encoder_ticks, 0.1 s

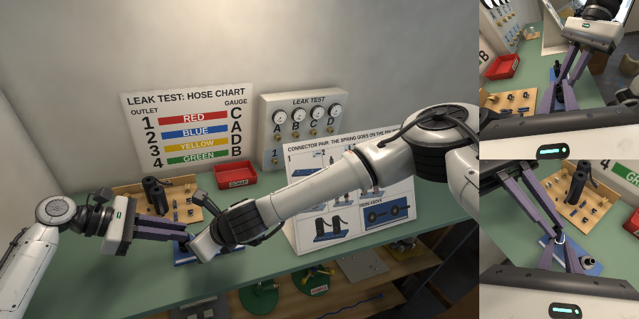R joints 95 22 -123 103 -138 36 -107, 532 9 48, 49 40 -77, 63 -78 0, 24. L joints 36 15 -18 74 79 -85 -70, 544 40 82, 5 -86 -52, -100 -5 -1, 18. Torso joints 385. Base. Camera 156 -20 552, 80 -19 -56, -23 -97 0
3130,2300,649,3223,481,2461,836,24,2460,2223,1842,2884,2952,1086,1257,18,385,0,0,2048

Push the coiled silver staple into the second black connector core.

3130,2303,649,3226,478,2462,837,18,2460,2223,1842,2884,2952,1086,1257,18,385,0,0,2048
